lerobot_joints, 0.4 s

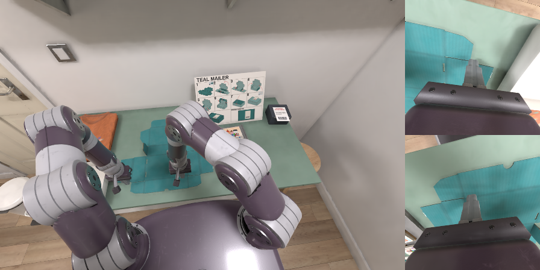R joints -37 45 29 94 -1 11 41, 354 31 44, 1 0 -100, 5 100 0, 0. L joints 20 39 35 100 1 5 -23, 366 299 46, 1 0 -100, 4 100 0, 0. Torso joints 760. Base. Head -10 54. Camera 13 -10 846, 57 -10 -81, -17 -98 0
{"right_j1.pos": -36.9, "right_j2.pos": 44.9, "right_j3.pos": 29.3, "right_j4.pos": 93.9, "right_j5.pos": -1.3, "right_j6.pos": 11.3, "right_j7.pos": 41.1, "right_grip.pos": 0, "left_j1.pos": 19.8, "left_j2.pos": 39.3, "left_j3.pos": 35.0, "left_j4.pos": 100.3, "left_j5.pos": 0.6, "left_j6.pos": 5.0, "left_j7.pos": -22.7, "left_grip.pos": 0, "t1.pos": 760.2, "forward.pos": 0.0, "left.pos": 0.0, "turn_left.pos": 0.0, "pan.pos": -9.9, "tilt.pos": 54.4}

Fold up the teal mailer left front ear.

{"right_j1.pos": -38.2, "right_j2.pos": 48.1, "right_j3.pos": 30.8, "right_j4.pos": 92.6, "right_j5.pos": -0.3, "right_j6.pos": 8.5, "right_j7.pos": 41.2, "right_grip.pos": 0, "left_j1.pos": 22.6, "left_j2.pos": 43.1, "left_j3.pos": 37.0, "left_j4.pos": 98.1, "left_j5.pos": -4.6, "left_j6.pos": 1.6, "left_j7.pos": -20.4, "left_grip.pos": 0, "t1.pos": 760.3, "forward.pos": 0.0, "left.pos": 0.0, "turn_left.pos": 0.0, "pan.pos": -9.9, "tilt.pos": 54.4}
